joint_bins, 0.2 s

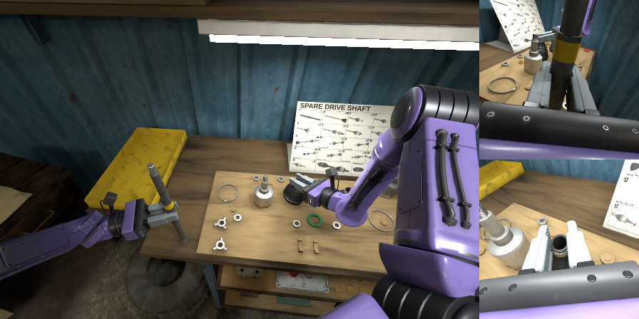R joints 126 37 -22 116 -78 84 157, 495 -414 120, 93 18 -31, 19 -98 0, 24. L joints 93 33 48 84 55 -73 64, 490 11 191, -16 -99 0, -99 16 0, 25. Torso joints 834. Base. Head -23 45. Camera 125 -33 713, 65 -28 -71, -40 -92 0

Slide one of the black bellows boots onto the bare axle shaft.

147 119 117 138 120 128 127 52 128 128 128 128 128 128 128 39 128 128 128 128 128 128
